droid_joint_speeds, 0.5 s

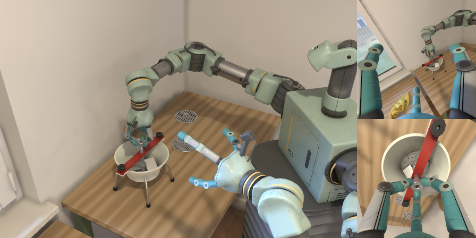R joints 106 48 -103 90 -116 107 -119, 540 -311 214, 3 -2 -100, 58 -81 3, 20, tips 0 -17 146, 16 10 146, -16 10 146. L joints 64 56 -27 134 -102 52 -80, 430 101 477, 43 -90 -7, -88 -44 17, 142, tips 0 82 147, 71 -41 147, -71 -41 147. Torso joints 360. Base. Camera 627 788 1050, -16 -81 -56, -98 21 -1

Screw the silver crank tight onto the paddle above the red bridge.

[0.01, 0.01, -0.06, 0.00, 0.07, -0.09, -0.68, 0.97, 0.000, 0.000, 0.000, 0.000, 0.000, 0.000, 0.000, 0.000, 0.000, 0.00, 0.00, 0.00, 0.00, 0.00, 0.00, 0.00, 0.00, 0.000, 0.000, 0.000, 0.000, 0.000, 0.000, 0.000, 0.000, 0.000, 0.000, 0.000, 0.000, 0.000]
